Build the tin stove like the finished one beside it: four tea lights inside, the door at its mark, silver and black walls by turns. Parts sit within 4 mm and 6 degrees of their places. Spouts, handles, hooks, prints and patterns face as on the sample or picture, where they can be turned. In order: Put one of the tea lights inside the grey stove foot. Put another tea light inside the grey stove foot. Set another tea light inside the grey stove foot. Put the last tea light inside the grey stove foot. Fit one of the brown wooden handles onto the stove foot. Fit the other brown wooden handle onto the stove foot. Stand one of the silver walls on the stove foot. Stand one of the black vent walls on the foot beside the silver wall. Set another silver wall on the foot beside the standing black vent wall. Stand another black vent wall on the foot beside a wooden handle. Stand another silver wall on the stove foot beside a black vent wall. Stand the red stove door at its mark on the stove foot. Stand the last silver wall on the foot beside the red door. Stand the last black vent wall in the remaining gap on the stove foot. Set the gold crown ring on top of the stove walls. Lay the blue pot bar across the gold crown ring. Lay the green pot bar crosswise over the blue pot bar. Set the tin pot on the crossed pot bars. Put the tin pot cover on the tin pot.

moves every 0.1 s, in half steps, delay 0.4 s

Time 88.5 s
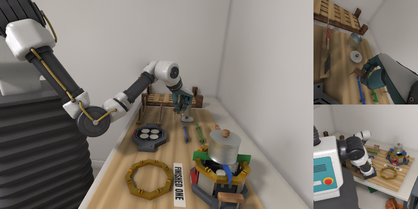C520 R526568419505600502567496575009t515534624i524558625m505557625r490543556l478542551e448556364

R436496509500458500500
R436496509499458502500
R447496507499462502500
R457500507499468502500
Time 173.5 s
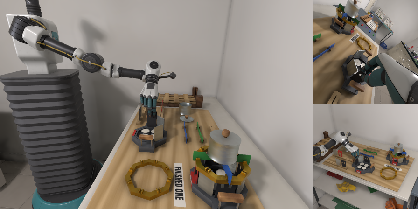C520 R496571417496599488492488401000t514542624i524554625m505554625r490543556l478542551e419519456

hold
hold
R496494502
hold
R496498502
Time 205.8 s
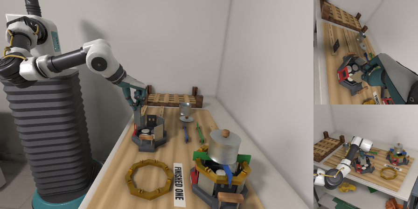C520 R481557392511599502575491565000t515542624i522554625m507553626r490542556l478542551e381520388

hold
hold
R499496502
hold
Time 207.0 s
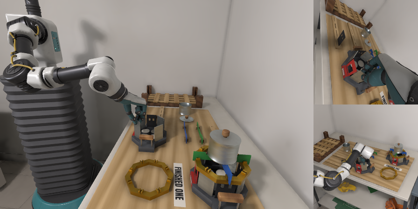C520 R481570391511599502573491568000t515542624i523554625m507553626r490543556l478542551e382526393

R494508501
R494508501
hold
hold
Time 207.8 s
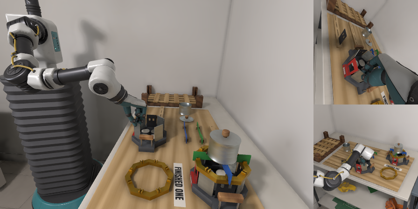C520 R480572391511599502573491568000t515542624i523554625m507553626r490543556l478542551e382526393

R503510500502498507500
R502504501502498504500t501520492m498488493
R499498502
hold
hold
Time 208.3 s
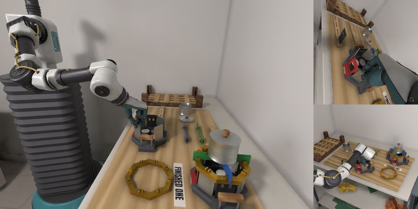C520 R481573391508600504573492568000t515542624i523554625m507553626r490543556l478542551e386527395

hold
Rt500510496i500496499m499494497
Rt500500499i500499500m500499500
Rt500498500i500502500m500502500
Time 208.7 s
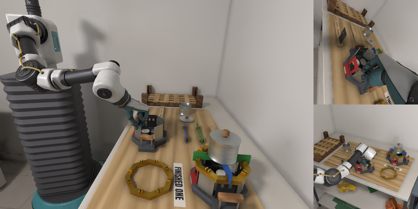C520 R482575391506600505572492568000t515541624i523554625m507553625r490543556l478542551e388527397

Rt500497500i500505500m500504500
Rt500490500i500511500m500512500r500499502l500499501
Rt500488500i500511500m499512500r500500504l501498505
Rt500492500i500506500m499508500r500499504l500499503
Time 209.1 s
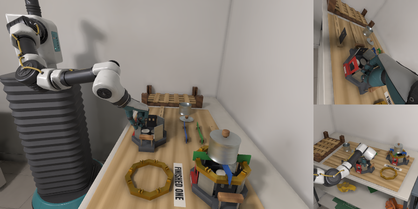C520 R482574391506600505573492568000t515539624i523554625m508553626r490543556l478542551e388527397

Rr500498506l501498505
Rr500498505l500500503
Rr500499504
Rr500500502l500500502
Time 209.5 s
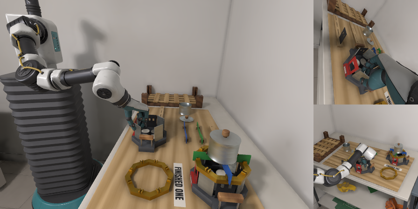C520 R482575390506600505573492568022t515529624i523565625m507566625r490542560l478541554e388527397

Rr500500502
hold
Rl501500501
R496486502
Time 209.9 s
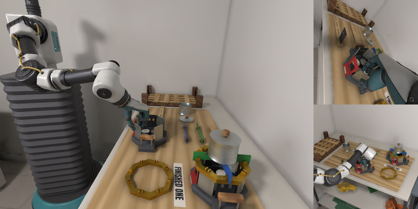C520 R482575391506600505573492568022t515528624i523565625m507566626r490540565l478540557e388527397

R496468502l501499501
R497456508500504500500
R495458519500510500500
R495472539500520500500
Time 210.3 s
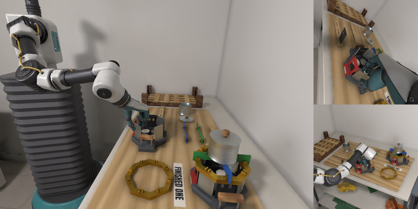C520 R482575391506600505573492568022t515528624i523565625m507566626r490540566l479540559e388527397

R494486561500530500500
R493494575501536498500
R490496583501538498500
R491496584501538498500
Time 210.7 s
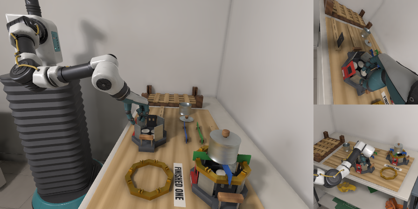C520 R481568393506600504575493565022t515528624i523565625m507566626r490540566l479539560e386526395

R491498584501538498500
R494498584501540498500
R494498581501540498500
R493496582500540500500
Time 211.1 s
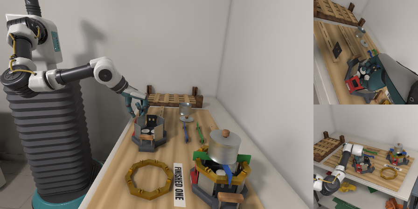C520 R480567406508600503589492546022t515528624i523565625m507566626r490540566l479539560e377531394

R493496582500540500500
R493496575500538500500
R494498564500536500500
R496508548498528499500
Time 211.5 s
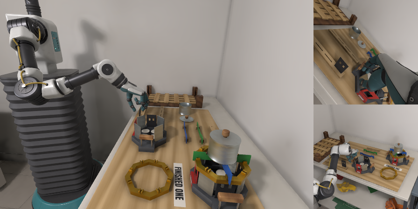C520 R479567422509600502597491521022t515528624i523565625m507566626r490540566l479539560e375543405

R496524535498516499500
R497536520
R497542510500502500500
R498534503
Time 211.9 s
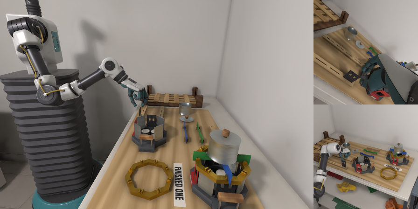C520 R478567436509600500599491496022t515528624i523565625m507566626r490540566l479539560e377555427

R497518500
R499502502
hold
hold
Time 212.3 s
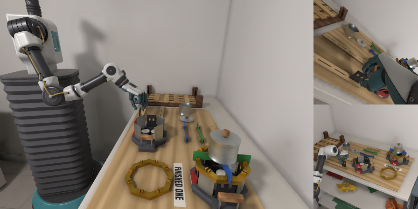C520 R478575439510600499599490491022t515528624i523565625m507566626r490540566l479539560e376558436

hold
Rt500505500i500496500m500494500
hold
Rt500505500i500496500m500494500
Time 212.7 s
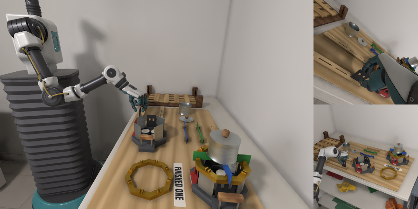C520 R478576439510600499599490491022t515528624i523565625m507566626r490540566l479539560e375559437

R498498503t500505500i500496500m500494500
Rt500505500i500496500m500494500
Rt500505500i500495500m500494500
R499496502t500505500i500495500m500494500
Rt500505500i500495500
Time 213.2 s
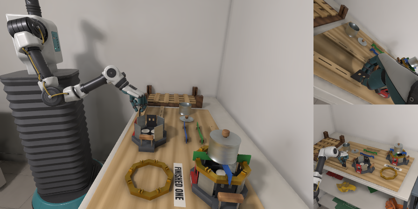C520 R478576439510600499599490491012t515533625i523561625m507559626r490540566l479539560e375559437

Rt500500499i500495500m500499499
Rt500506498i500499499m499496498
Rt501514495i499496498m499492496r500500497l500501498
R499496502t502521492i498494497m499490495l501500497
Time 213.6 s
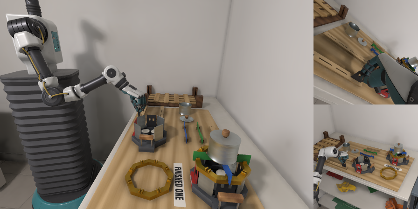C520 R478576439510600499599490491001t515538625i524555625m507553626r490540566l479539560e375559437

R499492502t502521491i498492496m499489494r500500497l501500497
R499486502t502520492r500500497l501500497
R499480502r500500497
R498476503r500500497l500500498
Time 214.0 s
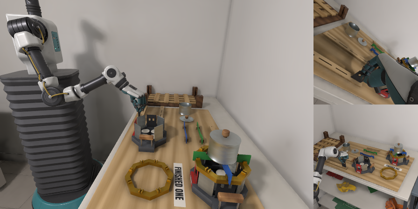C520 R478576439510600499599490491000t515540624i524553625m507552626r490540565l479539558e375559437

R498466503r500500497l500500498
R499456502
R499442502i498492497r500501497l500501498
R499432502
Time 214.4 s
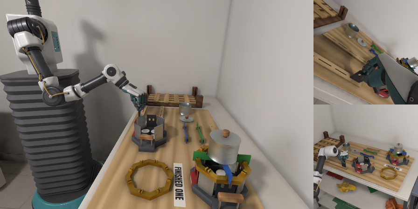C520 R478574439510600499599490491000t515541624i523553624m508552626r490540561l479539555e375559437

R498418503
R499412502m497488494r500501499l500501499
R499422502
R497442500
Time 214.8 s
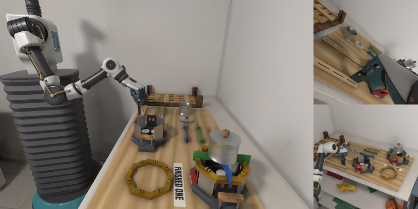C520 R478564439510600499599490491000t515541624i523553625m508552626r490541558l479540552e379557436

R498466503m501490494r499501499l500501499
hold
hold
hold
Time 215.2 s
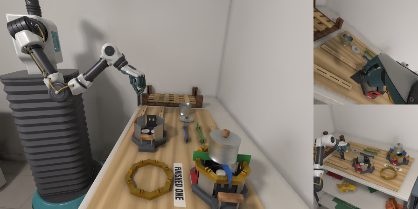C520 R478551439510600499599490491000t515541624i523554625m504551626r490541557l478541551e385553436

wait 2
B505494500
B514483500
B523471499
B531461498
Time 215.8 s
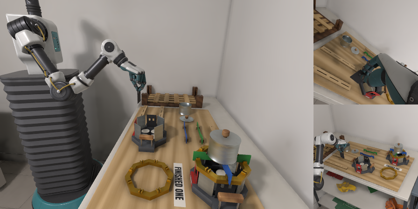C520 R478548439510600499599490491000t516541624i523554625m507551625r490542556l478542551e387552436

B536455498
B537454499
Rt500519492r500501500 B535456499
B530462499
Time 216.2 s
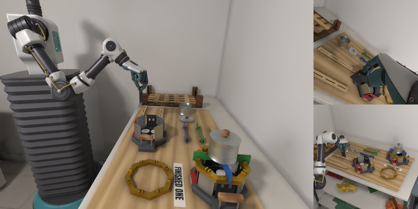C520 R483547435510599499599490491000t516541624i523554625m507551625r490542556l478542551e393552430

B523471499
B514483500
hold
hold
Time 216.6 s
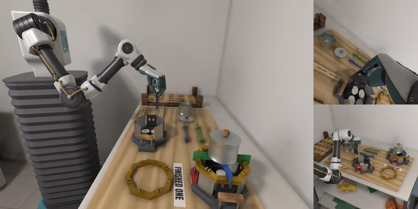C520 R506549415509600499599491490000t516541624i523554625m507551625r490542556l478542551e416552412

R494494505
hold
hold
hold
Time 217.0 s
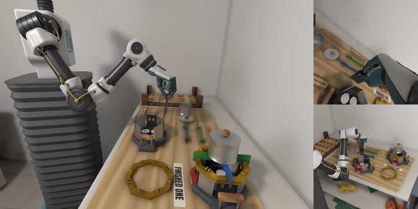C520 R512549410509600499599491490000t516541624i523554625m507551625r490543556l478542551e420552409

hold
hold
hold
hold
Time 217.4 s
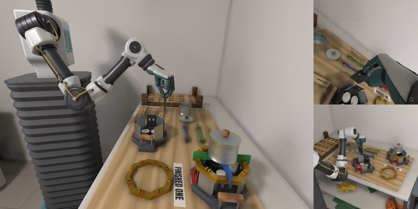C520 R510548412510600499599490490000t516541624i523554625m507551625r490543556l478542551e420552408

hold
R495498496500492500500
R492498491500482500500
R485498483498472499500
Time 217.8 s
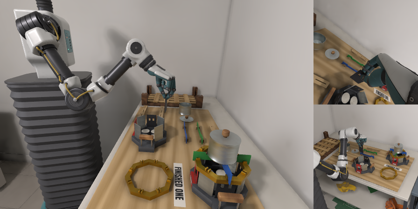C520 R511548411510600499599490490000t516541624i523554625m507551625r490543556l478542551e420552408

R482498481498466499500
R479498479498460499500
R479496479501458498500
R479498479501458498500
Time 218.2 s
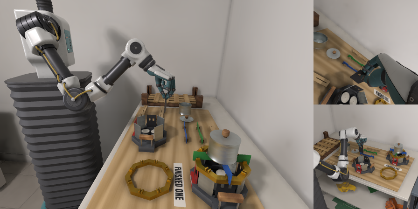C520 R510549410510600499599490496000t516541624i523554625m507551625r490543556l478542551e419552404

R481498478500458500500t499519492m499490495
R481498478498458499500
R481498478498458499500
R481498478500458497500
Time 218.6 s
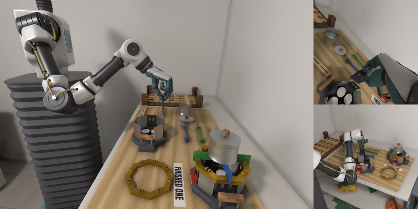C520 R507549406510599501597490521000t516541624i523554625m507551625r490543556l478542551e413546385

R481498478501458498500
R481498478500458500500
R481500478500458500500
R483500479500458500500
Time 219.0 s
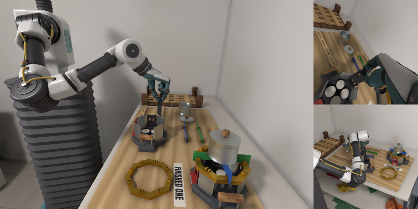C520 R503549401510599503588490547000t515541624i523554625m508551626r490543556l478542551e406533366

R483500479498458499500
R483498479498458499500
R481498478498458499500
R481498478500458500500
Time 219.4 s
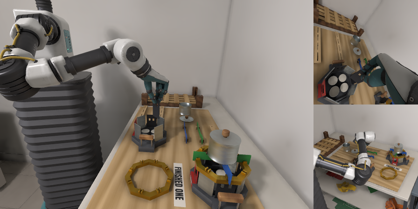C520 R500550397510599505571489570000t515541624i523554625m508551626r490543556l478542551e404519356

R482500481500458500500
R485502483498458499500
R487506485498458499500
R487512485497462500500
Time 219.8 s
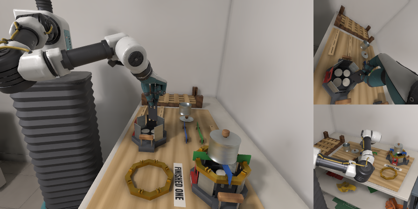C520 R496550392509599507548490587000t515541624i523554625m508551626r490543556l478542551e405514354

R485524483497470500500
R487552488497482500500
R489576492
R492576497
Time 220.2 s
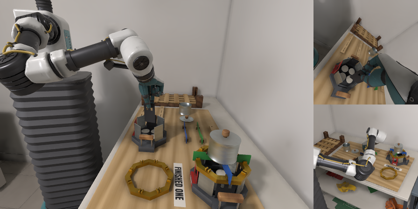C520 R493551388508599509522490597000t515541624i523554625m508551626r490543556l478542551e409517357

R496558499
R499530502
Ri499492497m497489494
hold
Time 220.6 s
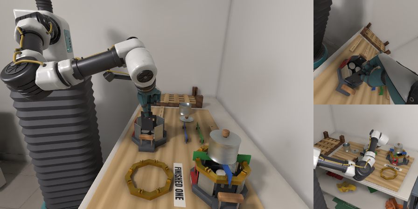C520 R491561386506599509508490599000t515541624i523554625m508551626r490543556l478542551e411522361

hold
R499500502501494498500
R500502500501486498500
R502504501501482498500
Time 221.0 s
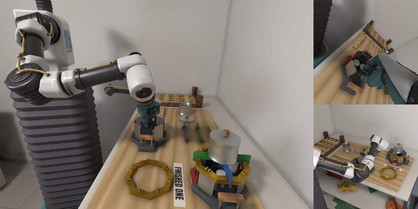C520 R491569385506599509508491599000t515541624i524554625m507551626r490543556l478542551e411526363

R500502503501484498500
R499502504
R497498500500496500500
R497496500
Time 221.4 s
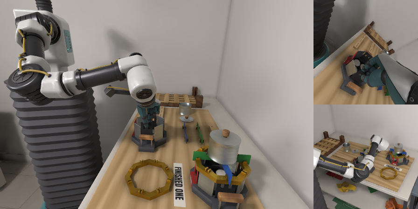C520 R491570385506599510504490599000t515541624i524553625m504551626r490543556l478542551e412527364

hold
hold
R498498503499502502500
R498498503499504502500
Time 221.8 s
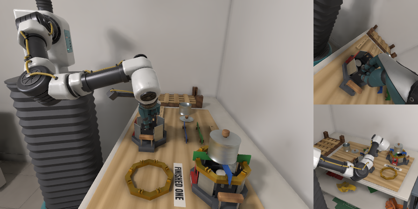C520 R491571385506599511496489599000t515541624i524553625m504551626r490543556l478542551e415528367

hold
hold
R496502502
R496506502
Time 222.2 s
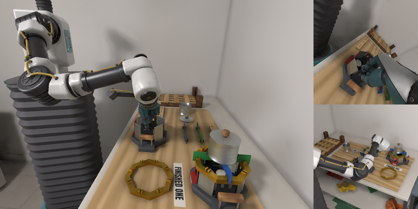C520 R491570385506599511496490599000t515541624i524553625m504551626r490543556l478542551e415528367

R496506502
hold
hold
Rt499518492i497491496
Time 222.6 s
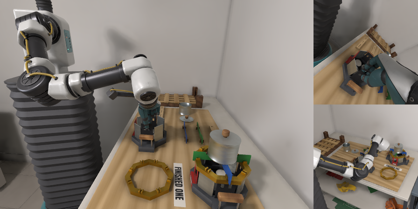C520 R491571385505599510498490599000t515541624i524553625m504551626r490543556l478542551e414529367

hold
R499500502500500503500
R502506501501500506500
R504510501501500508500
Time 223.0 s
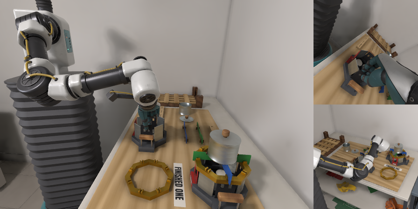C520 R491572385505599510498490599000t515541624i524553625m504551626r490543556l478542551e414529367

R504512501501500508500
R503510502
R500504503500500503500
hold
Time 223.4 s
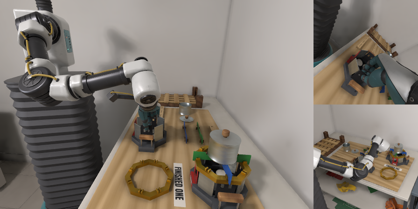C520 R491573385503599511498489599000t514540624i523553625m504551626r490543556l478542551e416530369

hold
hold
Rt499510497i499496499m501494497
Rt501500500i500499500m500499500
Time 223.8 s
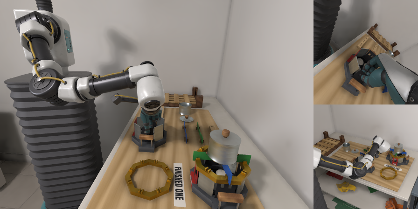C520 R492575385499599512498488599000t514541624i523553625m504551626r490543556l478542551e419531372

Rt500498500i500502500m499502500
Rt500496500i500504500m499504500
Rt500492499i500510500m499511499r500499502l500499501
Rt500492500m501510500r500498504l501497503
Rt500495500i501504500m502507500r500499503l500499504
Rr500499506l500499503
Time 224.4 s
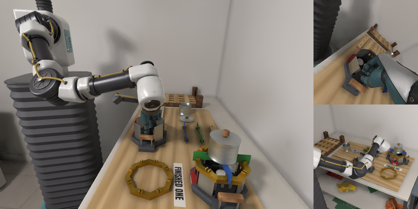C520 R492575385499599512499488599001t514538624i523555625m504553626r490543556l478542551e419531372

Rt501500500l501499505
Rm501500500r500499505
Rr500500502l501500504
Ri500501500r500500502
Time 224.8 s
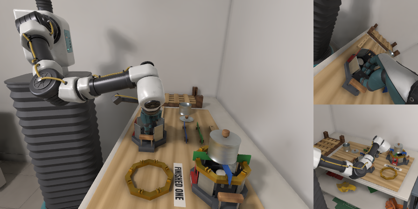C520 R492575385499599512499488599017t514531624i523563625m505563626r490541560l478540554e419531372

R497486500
R497466500
R500456497500504500500
R504462491499512502500
R511476478497522500500
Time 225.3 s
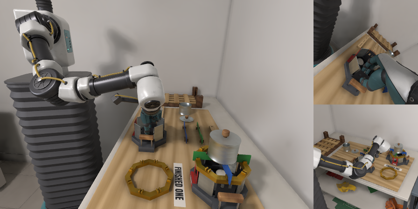C520 R492575385499599512499488599017t515531624i524563625m506563625r490540566l479539559e419531372

R517488468497532500500
R519496462496538502500
R519498459496540502500
R520496457496540502500
